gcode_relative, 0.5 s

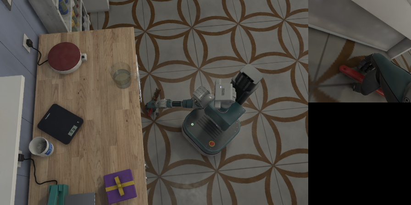R 247 -501 16, 11 0 -99, 44 -90 5, 44, tips 15 17 125, 21 76 125, 4 76 125, -12 77 121, -28 79 110. Camera 760 137 2388, -23 -26 -94, -74 67 -1

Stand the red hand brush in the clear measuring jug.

G91 G1 X-0.3 Y0.6 Z0.8 A0.0 B0.0 C0.0 S34.0
M100 (thumb) 0.5 4.9 0.6
M100 (index) 0.0 -4.1 0.0
M100 (middle) 0.0 -6.0 0.4
M100 (ring) 0.0 -6.1 0.1
M100 (little) 0.1 -3.8 0.0
